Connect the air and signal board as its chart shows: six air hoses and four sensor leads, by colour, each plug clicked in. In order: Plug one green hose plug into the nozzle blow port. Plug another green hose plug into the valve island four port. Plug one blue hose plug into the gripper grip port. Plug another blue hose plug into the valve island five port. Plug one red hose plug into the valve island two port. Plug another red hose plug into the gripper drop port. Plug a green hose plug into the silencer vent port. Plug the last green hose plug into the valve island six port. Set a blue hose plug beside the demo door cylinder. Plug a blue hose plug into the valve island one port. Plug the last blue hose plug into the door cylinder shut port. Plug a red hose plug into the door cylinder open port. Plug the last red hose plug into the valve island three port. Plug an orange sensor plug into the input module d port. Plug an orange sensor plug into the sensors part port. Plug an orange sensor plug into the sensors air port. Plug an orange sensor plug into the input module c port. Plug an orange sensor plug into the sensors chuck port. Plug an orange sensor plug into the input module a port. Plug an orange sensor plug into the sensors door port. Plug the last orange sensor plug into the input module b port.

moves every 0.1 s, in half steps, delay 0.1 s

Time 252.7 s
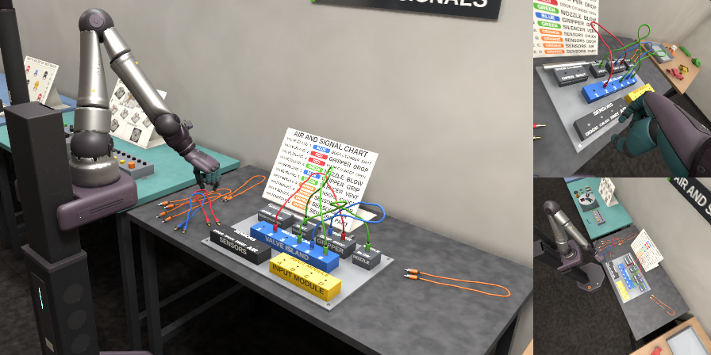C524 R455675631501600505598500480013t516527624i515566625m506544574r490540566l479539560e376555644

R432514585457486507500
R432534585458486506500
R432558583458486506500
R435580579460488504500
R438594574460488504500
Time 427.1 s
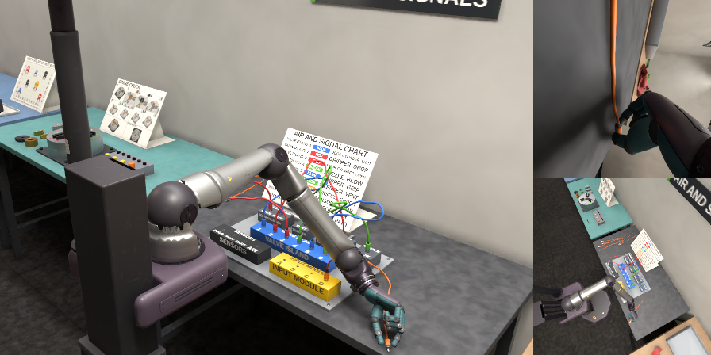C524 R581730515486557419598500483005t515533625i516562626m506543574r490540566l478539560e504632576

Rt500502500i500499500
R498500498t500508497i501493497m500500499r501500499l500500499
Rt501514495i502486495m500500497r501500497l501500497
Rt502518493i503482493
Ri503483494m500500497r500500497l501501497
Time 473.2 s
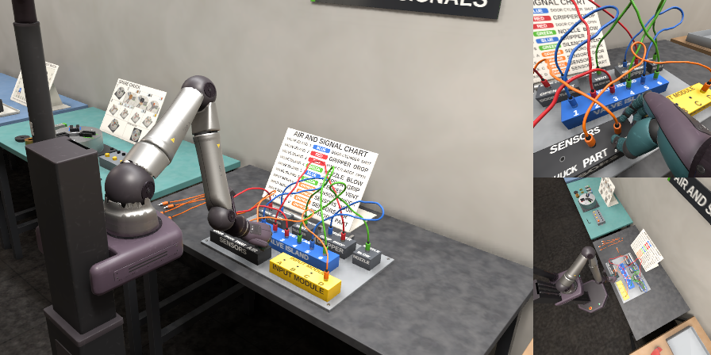C524 R496713609495581559600500508014t515526624i515568625m506544568r490542559l478540554e454593605

R500476488m500499504l501499503
R501452480t500500501r500499504
R502422471m500501502l501499503
R501398469e468394434
R501380478m500501502e448374413
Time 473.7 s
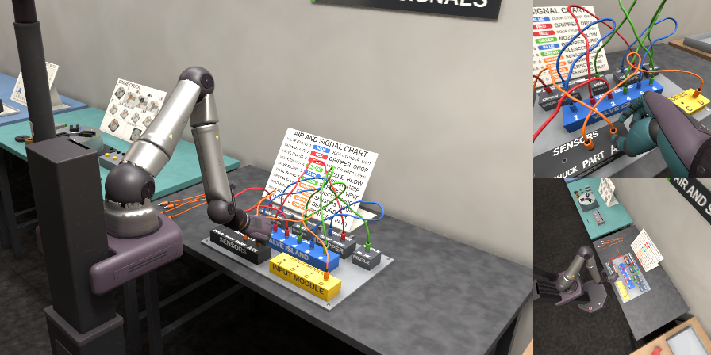C524 R496704606495581559600500508013t515527625i515567625m507543572r490540566l479539559e453586601

R500372488500502500500e427366392
R497370496496506503500e411364370
R494384503493512505500e401384369
R487420510487522508500
R480458517484530513500
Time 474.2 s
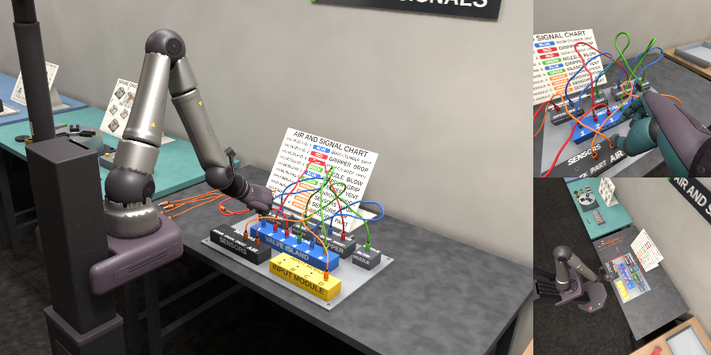C524 R496678605497582557600502504013t515527625i515567625m507543574r490540566l479538559e437559578

R475484524482536517500
R472494527483538519500
R470498527483538521500
R470498529485538521500
R472498529487538520500
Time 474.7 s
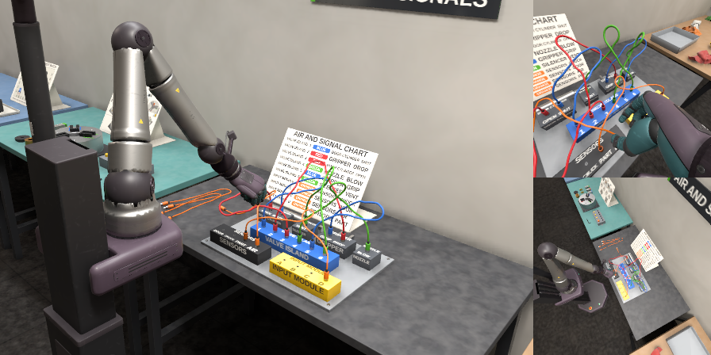C524 R491675609499588547596513477013t515527625i515567625m507543574r490540566l479538559e419554573

R472498527487540518500
R474498526489540518500
R473498524489540518500
R475498522491536518500
R479498519493532517500
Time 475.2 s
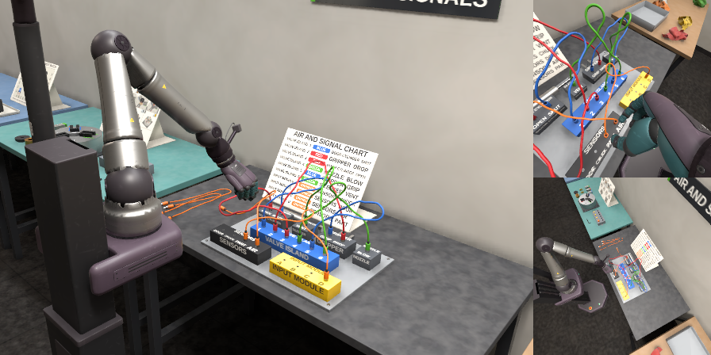C524 R486675615499592539583522449013t515527625i515567625m507543574r490540566l479538559e403561581

R482498517494528515500
R488498512496524511500
R489498508497518509500
R493498505499512506500
hold
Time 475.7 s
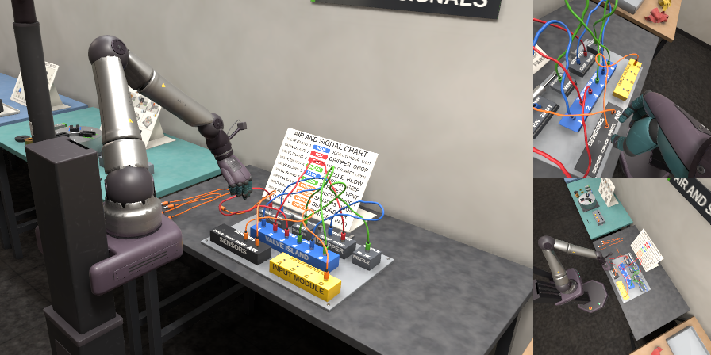C524 R482675619498593536570527434013t515527625i515567625m507543574r490540566l479538559e400565586

hold
hold
R499500496500500500500
B504503500
B513510500
B525518501
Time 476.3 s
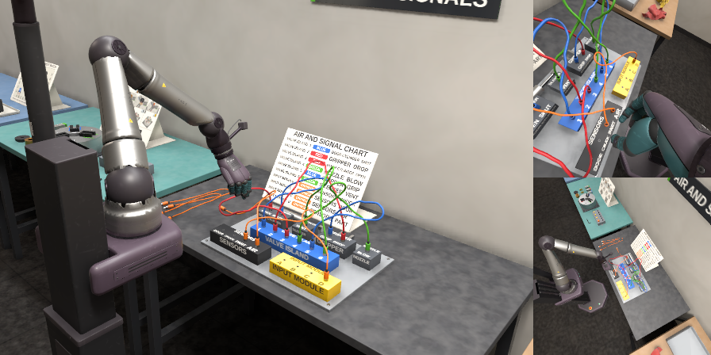C524 R482675619498593536568528433013t515527625i515567625m507543574r490540566l479538559e400565587

B535526501
R503502506 B542531501
B547535501
B549536502
B548536502
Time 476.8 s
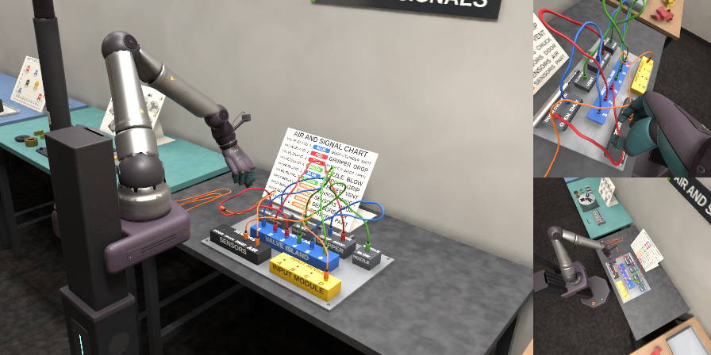C524 R484675644497593536569528433013t515527625i515567625m507543574r490540566l479538559e403565611

B544533501
B539529501
B531523501
B521516500
B510507500
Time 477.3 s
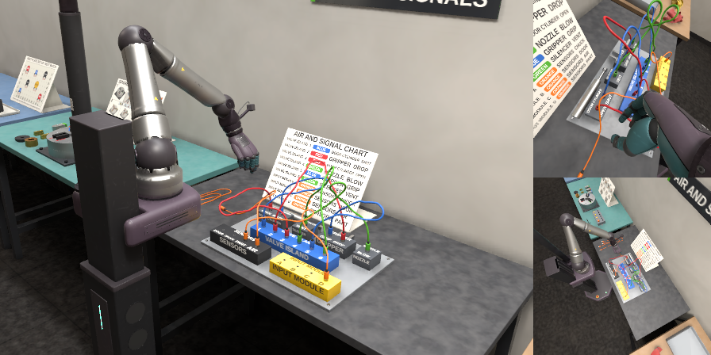C524 R487675673497594535569527433013t515527625i515567625m507543574r490540566l479538559e405565639

hold
hold
hold
hold
hold
